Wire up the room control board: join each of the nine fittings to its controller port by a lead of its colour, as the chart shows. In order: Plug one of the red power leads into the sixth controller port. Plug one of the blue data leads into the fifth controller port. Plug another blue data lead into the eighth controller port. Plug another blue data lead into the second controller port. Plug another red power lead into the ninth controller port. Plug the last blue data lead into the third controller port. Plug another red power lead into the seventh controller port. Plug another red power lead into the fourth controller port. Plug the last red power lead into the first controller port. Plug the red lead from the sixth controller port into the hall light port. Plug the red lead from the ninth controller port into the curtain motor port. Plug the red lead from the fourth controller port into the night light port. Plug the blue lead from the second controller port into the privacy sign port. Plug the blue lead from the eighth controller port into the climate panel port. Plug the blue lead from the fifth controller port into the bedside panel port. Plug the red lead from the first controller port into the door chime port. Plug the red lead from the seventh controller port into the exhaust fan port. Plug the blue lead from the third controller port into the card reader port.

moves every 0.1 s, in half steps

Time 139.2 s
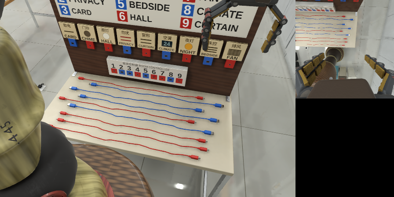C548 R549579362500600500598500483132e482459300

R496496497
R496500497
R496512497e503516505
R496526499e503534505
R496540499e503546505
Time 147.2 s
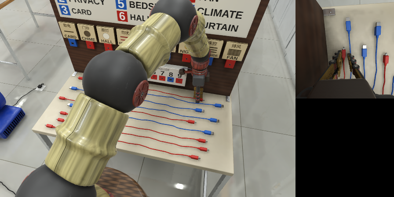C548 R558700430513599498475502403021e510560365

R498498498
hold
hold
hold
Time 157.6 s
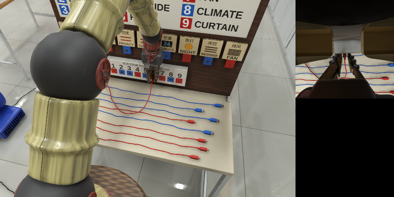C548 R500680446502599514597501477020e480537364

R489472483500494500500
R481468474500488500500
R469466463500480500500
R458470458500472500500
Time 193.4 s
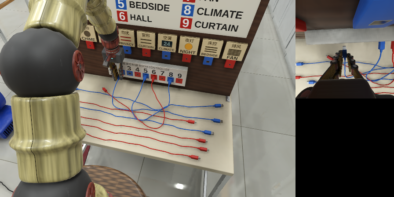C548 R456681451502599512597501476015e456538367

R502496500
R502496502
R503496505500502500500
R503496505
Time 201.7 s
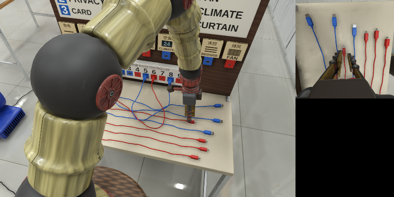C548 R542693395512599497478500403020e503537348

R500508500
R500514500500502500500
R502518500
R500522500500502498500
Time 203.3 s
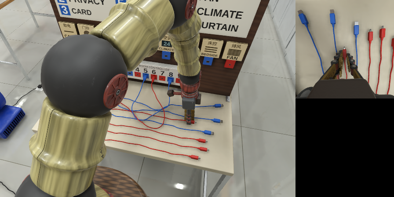C548 R542700396512599497476500403012e504543350

hold
hold
hold
R496488499
R494480499500498500500
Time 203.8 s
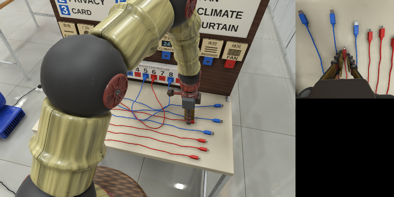C548 R542699396512599497476500403012e504542350

R494470501500492500500
R492462500500486500500
R491456502500478500500
R491454502500472500500
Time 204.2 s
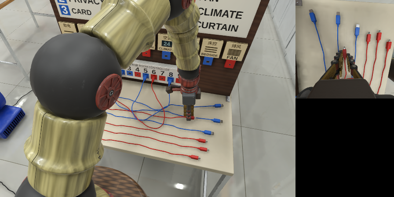C548 R541693396512599498486500401012e502537348

R492456500500466500500
R491458502500464500500
R491462506500462502500
R489466512500462502500
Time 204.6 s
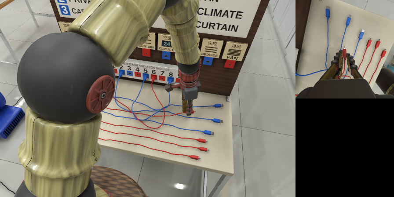C548 R539684397512599502516500401012e499530345

R486470518500462500500
R483474523500462500500
R482478527500462500500
R482478529500464500500
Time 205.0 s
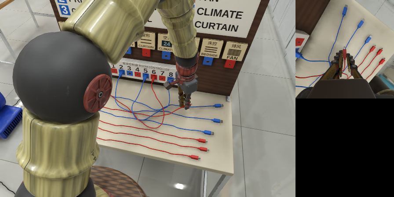C548 R536680402511599505539500408012e497527344

R481478531500464500500
R481478531500462500500
R480480528500462500500
R480480528500462500500
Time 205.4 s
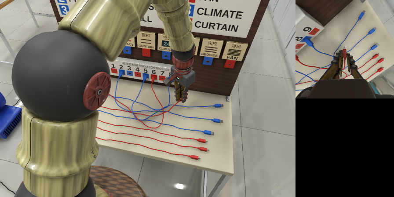C548 R532676409510599508565499424012e495526345

R482484529500462500500
R486490530502462502500
R488498530502462502500
R491502531500462500500
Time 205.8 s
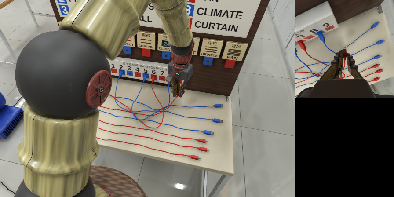C548 R529675416507599510584500446012e494527347

R495508534500464500500
R497514534502464500500
R501516535502468500500
R502514537502474500500
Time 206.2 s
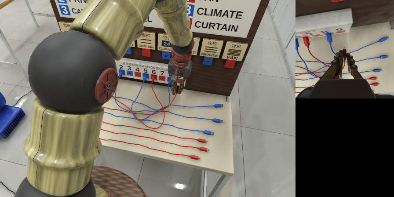C548 R529678424504599511595500468012e495532352

R504510538502482500500
R505506536500488498500
R504504528500494498500
R503500517
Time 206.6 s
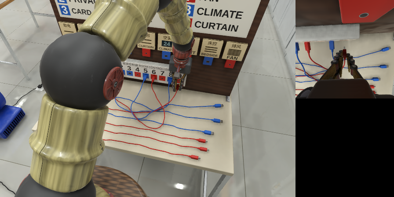C548 R531681431503599511597500476012e496537356

R501498506
hold
hold
hold
hold
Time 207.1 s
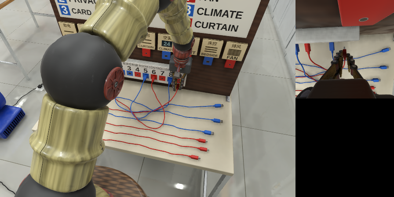C548 R531680432503599512597500475012e496538356

R498498502
R499496504500498500500
R499496506
R501496506
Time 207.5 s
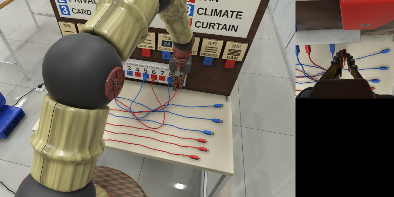C548 R531681433503599511597500476012e496538357

R501496506
R500494508
R500494508
R502496509
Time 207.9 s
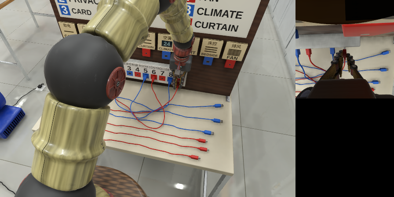C548 R531680435503599512597500476012e496539358

R502496509502500500500
R502496509
R502496511504500499500
R501492513
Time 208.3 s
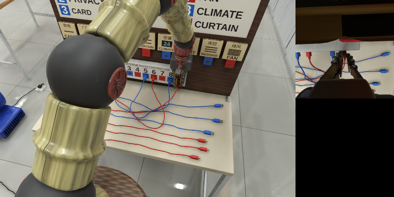C548 R532681437503599512597500476012e497540359

R503490515505500497500
R504490519
R504488521507500497500
R506488522
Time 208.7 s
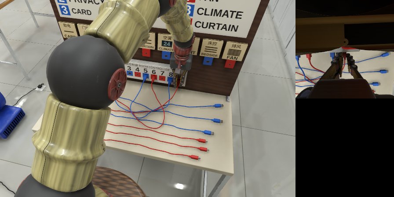C548 R532681438503599512597500476012e497541359

R506488522
hold
R502488511
R501490506502500498500
R500492502
